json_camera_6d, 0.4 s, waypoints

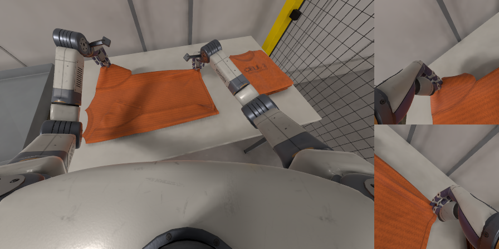R 57 -335 748, -3 35 94, -25 -91 33, 0, tips 17 48 121, 28 55 125, 4 53 124, -12 50 122, -28 52 109. L -415 -316 650, -3 34 94, 24 91 -33, 0, tips 14 -42 125, 22 -51 126, 2 -50 125, -13 -47 122, -27 -49 109. Base. Head 0 63. Camera 1393, 0 -45 -89
{"right": {"position": [0.057, -0.335, 0.748], "rotation": [-0.969, 0.221, -0.110, -0.246, -0.911, 0.332], "gripper": 0.000, "thumb": [0.017, 0.048, 0.121], "index": [0.028, 0.055, 0.125], "middle": [0.004, 0.053, 0.124], "ring": [-0.012, 0.050, 0.122], "little": [-0.028, 0.052, 0.109]}, "left": {"position": [-0.415, -0.316, 0.650], "rotation": [0.970, -0.217, 0.111, 0.242, 0.913, -0.328], "gripper": 0.000, "thumb": [0.014, -0.042, 0.125], "index": [0.022, -0.051, 0.126], "middle": [0.002, -0.050, 0.125], "ring": [-0.013, -0.047, 0.122], "little": [-0.027, -0.049, 0.109]}, "base": [0.000, 0.000, 0.000], "head": [0.001, 1.101]}

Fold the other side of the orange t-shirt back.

{"right": {"position": [0.058, -0.334, 0.739], "rotation": [-0.969, 0.221, -0.110, -0.245, -0.916, 0.319], "gripper": 0.000, "thumb": [0.020, 0.071, 0.108], "index": [0.020, 0.038, 0.117], "middle": [0.004, 0.046, 0.120], "ring": [-0.012, 0.050, 0.122], "little": [-0.028, 0.053, 0.109]}, "left": {"position": [-0.410, -0.306, 0.632], "rotation": [0.970, -0.218, 0.110, 0.242, 0.915, -0.324], "gripper": 0.000, "thumb": [0.020, -0.078, 0.105], "index": [0.019, -0.030, 0.116], "middle": [0.005, -0.040, 0.120], "ring": [-0.013, -0.047, 0.122], "little": [-0.027, -0.050, 0.109]}, "base": [0.000, 0.000, 0.000], "head": [0.000, 1.098]}
